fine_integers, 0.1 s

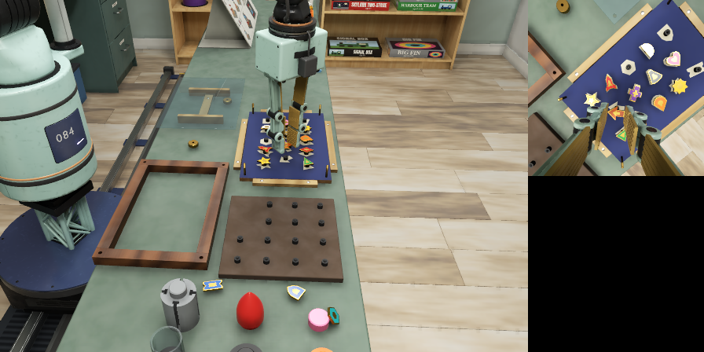R 774 44 67, -2 -1 -100, 47 88 -1, 30. Base. Camera 1082 -745 589, -33 73 -60, 91 42 0
77419,4416,6680,-7506,-30352,154,3028,0,0,0

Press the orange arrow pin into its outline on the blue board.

77378,4351,6421,-7548,-30489,-35,65,12,-5,4
